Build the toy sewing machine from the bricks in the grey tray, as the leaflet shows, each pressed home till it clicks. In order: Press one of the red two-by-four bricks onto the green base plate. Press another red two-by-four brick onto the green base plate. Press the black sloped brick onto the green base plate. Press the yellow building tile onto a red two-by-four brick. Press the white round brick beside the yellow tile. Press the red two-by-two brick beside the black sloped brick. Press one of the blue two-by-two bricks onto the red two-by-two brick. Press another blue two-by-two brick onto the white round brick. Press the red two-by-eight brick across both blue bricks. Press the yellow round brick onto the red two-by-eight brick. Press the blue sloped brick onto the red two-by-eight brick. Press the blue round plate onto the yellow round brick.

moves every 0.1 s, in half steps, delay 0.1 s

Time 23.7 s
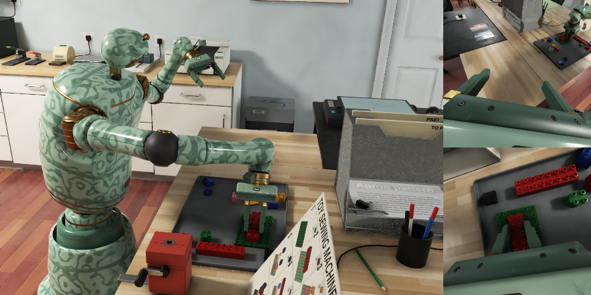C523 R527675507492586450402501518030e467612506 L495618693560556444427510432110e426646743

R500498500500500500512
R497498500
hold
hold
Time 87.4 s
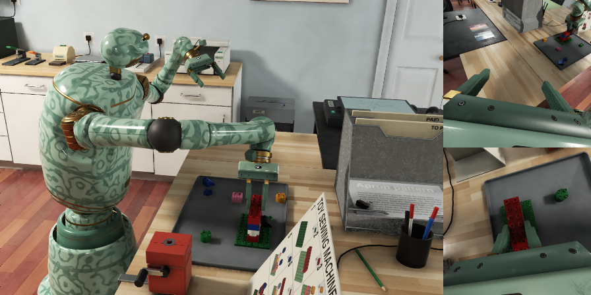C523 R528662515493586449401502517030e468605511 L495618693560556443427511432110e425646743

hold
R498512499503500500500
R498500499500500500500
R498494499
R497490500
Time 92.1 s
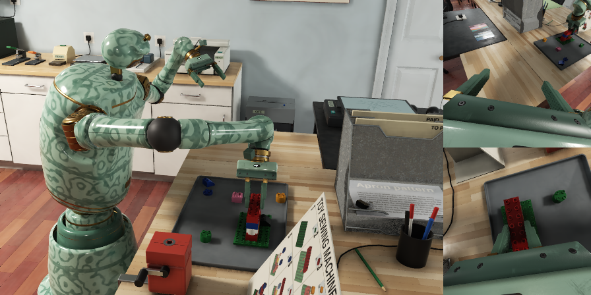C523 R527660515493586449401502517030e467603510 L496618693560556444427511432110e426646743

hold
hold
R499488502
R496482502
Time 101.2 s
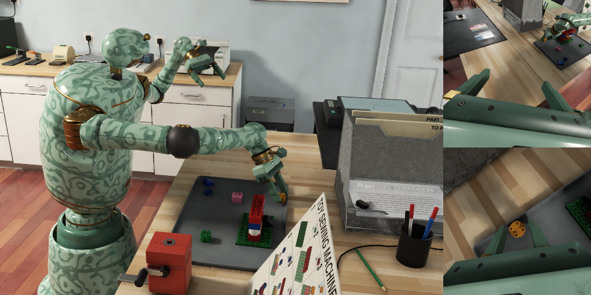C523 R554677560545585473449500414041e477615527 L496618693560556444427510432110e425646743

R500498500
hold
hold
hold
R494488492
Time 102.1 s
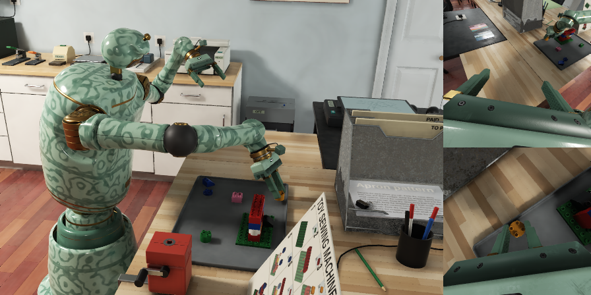C523 R551672556544585472447500415030e475612523 L496618693560556444427510432110e425646743

R461422440500508500500
R460430439499508502500
R460444439499508502500
R461464437499508502500
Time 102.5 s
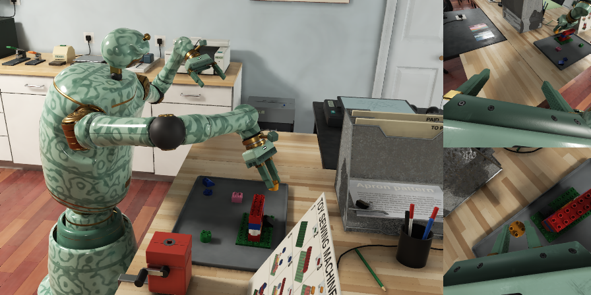C523 R543655542543585470442500419030e466600508 L496618693560556443427510432110e425646743

R461484437500508500500
R463494441500508500500
R465498445500508500500
R473498457500506503500
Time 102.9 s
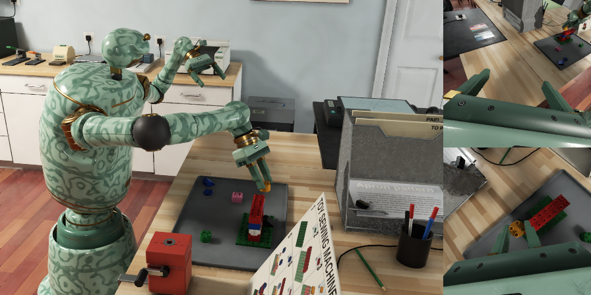C523 R535652529541585467437500422030e457599498 L496618693560556443427510432110e425646743

R483500473500504503500
R492500488
hold
R498498499
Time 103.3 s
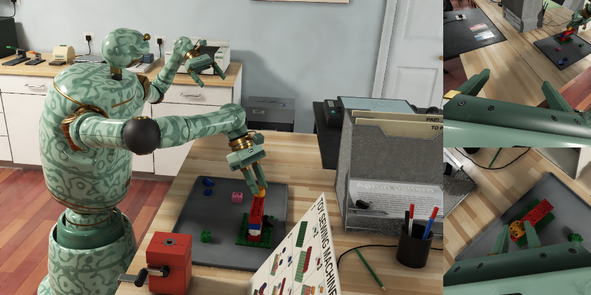C523 R532652524539586467436500424030e455599496 L496618693560556444427510432110e425646743

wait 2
R497502500
R497508500500502497500
R498510499
R498510499
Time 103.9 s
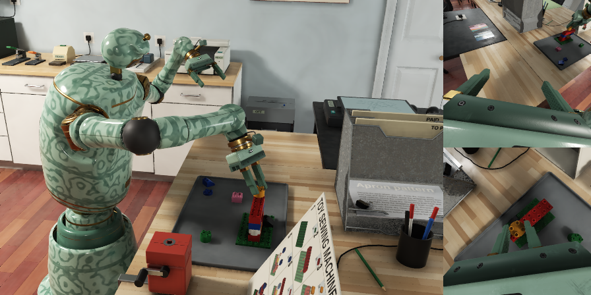C523 R532653524540585466435500424030e455600496 L496618693560556444427510432110e425646743

R497508500
R499506502
R500504500
R500504500
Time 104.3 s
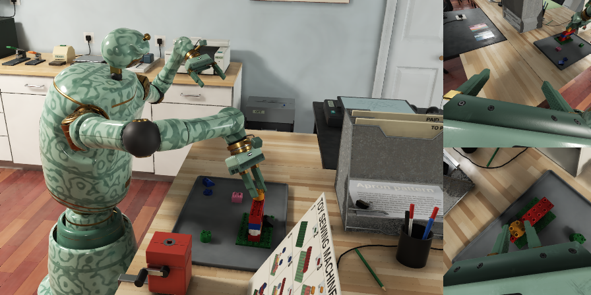C523 R531655524540585466435500424030e455601496 L496618693560556444427510432110e425646743

hold
R497502500
R497508500
R498512499502500501500
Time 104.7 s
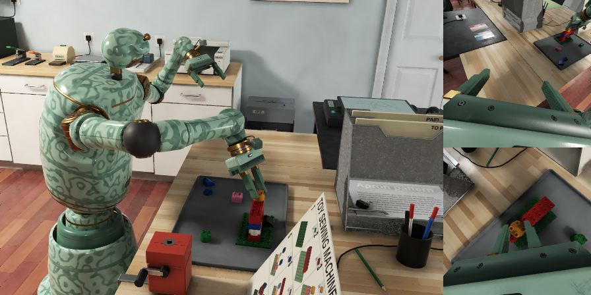C523 R532656524540585466435500424030e455601496 L496618693560556444427510432110e425646743

R500518500
R500524500502500504500
hold
R497518500
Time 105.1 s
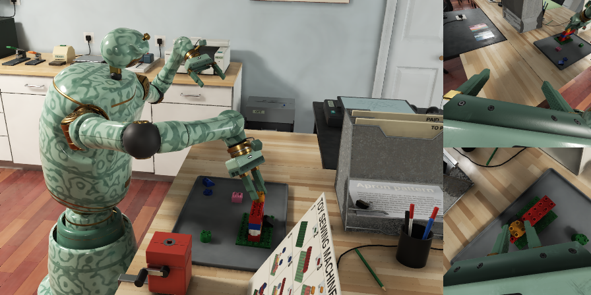C523 R532657524540585466435501424030e456602496 L495618693560556444427511432110e425646743

hold
hold
R498508499502500501500
R498500499500500500500
R500498500
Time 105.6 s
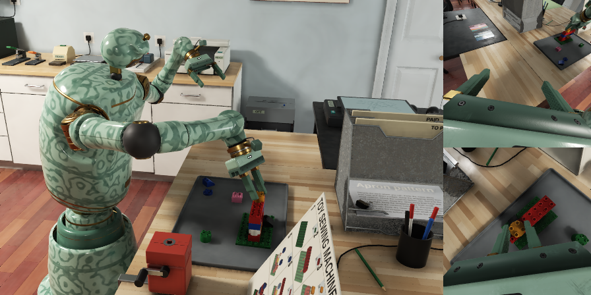C523 R532657524540585466435501424030e455602495 L496618693560556444427510432110e425646743

R500498500500500500512
hold
hold
hold
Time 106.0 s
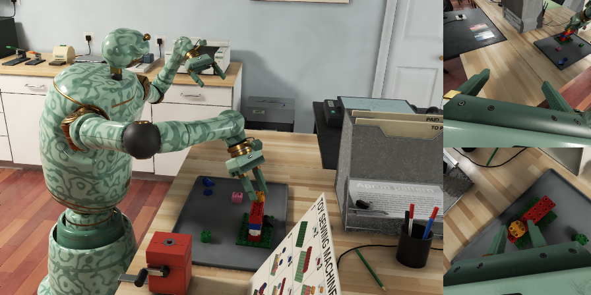C523 R532656524540585466435501424042e455602495 L496618693560556444427510432110e425646743

R498496499
R497488500
R497476503500498500500
R492460516500492500500
R483452530500484500504
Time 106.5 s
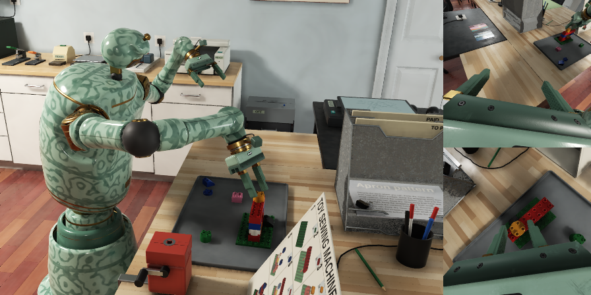C523 R531653524541585467436501423042e455600495 L496618693560556444427510432110e425646743

R475462547500474500500
R468478562502466501500
R464492566502464501500
R463500568502462501500
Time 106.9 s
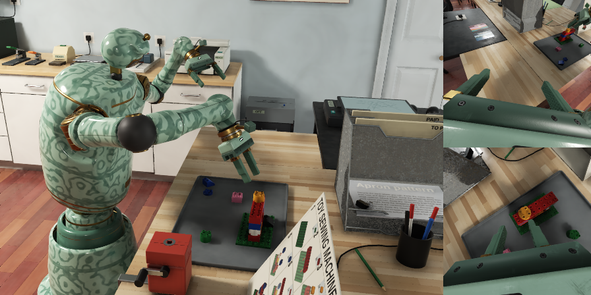C523 R526646535546585476453501412046e453597495 L496618693560556444427510432110e425646743

R463510568500462503500
R463518571500462503500
R463528571502462501500
R462536569502462501500e507510504
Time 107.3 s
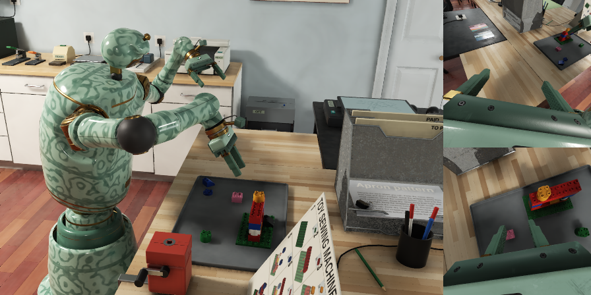C523 R518649550550586489479500402046e452598494 L496618693560556444427510432110e425646743

R460538568500462503500e512512507
R460538571500462503500
R460540571502460501500
R460540571502460501500
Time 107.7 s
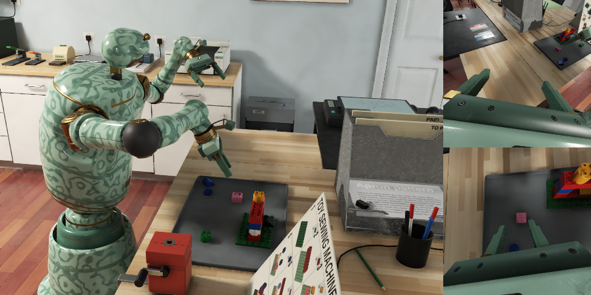C523 R509657564550587503506500400046e455601495 L496618693560556444427510432110e425646743

R460538568500462503500
R460538568499462502500
R460538565500464500500
R462536562502466501500
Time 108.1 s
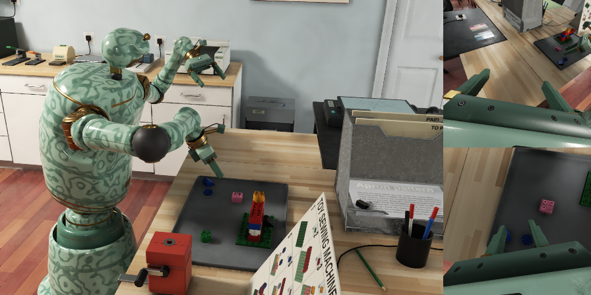C523 R501666579546587517534500406046e460606499 L496618693560556444427510432110e425646743

R472526547502474501500
R482516529500482500500
R490506515
hold
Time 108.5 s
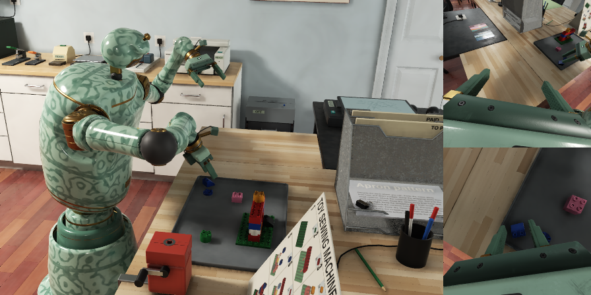C523 R495671587542587524550500413046e464610503 L496618693560556444427510432110e425646743

hold
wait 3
R501500498
Re498492499
hold
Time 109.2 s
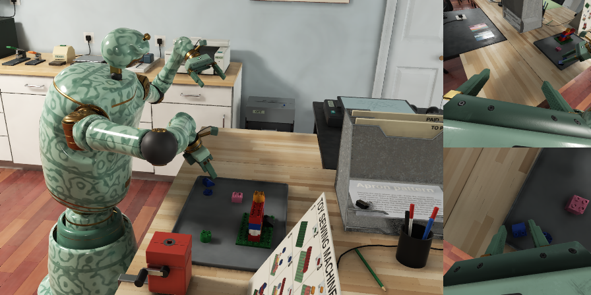C523 R496671588542587524550500413046e464610504 L496618693560556444427510432110e425646743

hold
hold
R496506499500498500500
R491514498
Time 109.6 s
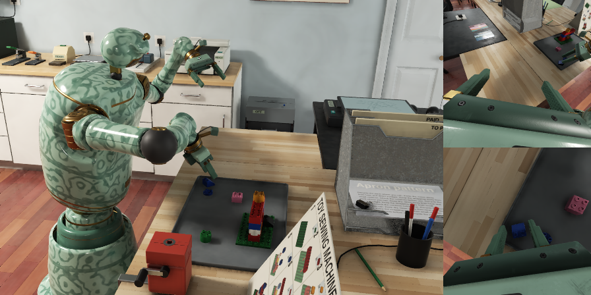C523 R496671588542587525550500413046e464609504 L496618693560556444427510432110e425646743

R493520496499498502500
R493522496
R496520499500498500500
R497516500
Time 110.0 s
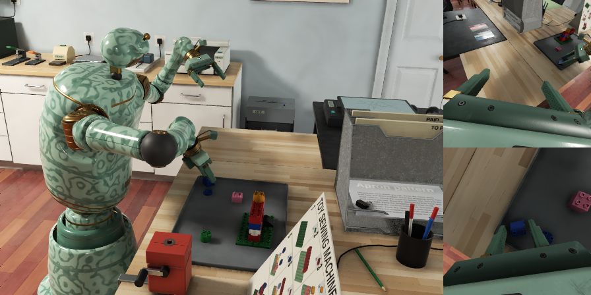C523 R494675587541588525551500414046e464611503 L496618693560556444427510432110e425646743

R500510500
R500504500
hold
hold
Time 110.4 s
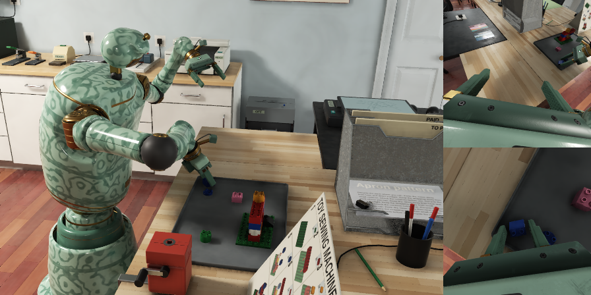C523 R494677587541588525551500414046e464613503 L496618693560556444427510432110e425646743

R500500500500500500460
R500500500500500500460
R498498499500500500462
R498498499
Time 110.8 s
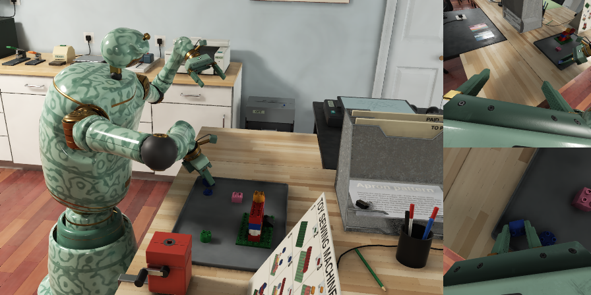C523 R494678587541588525551500414030e464613503 L496618693560556444427510432110e425646743

hold
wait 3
R504488488500510500500
R512474473500520500500
R521454452500536500500
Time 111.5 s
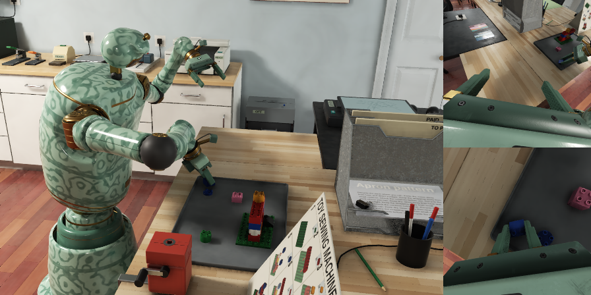C523 R495676585542588523547501412030e464613503 L496618693560556444427510432110e425646743

R529436433500552500500
R533424421500562500500
R536420415500566500500
R537422414498566499500e476444491
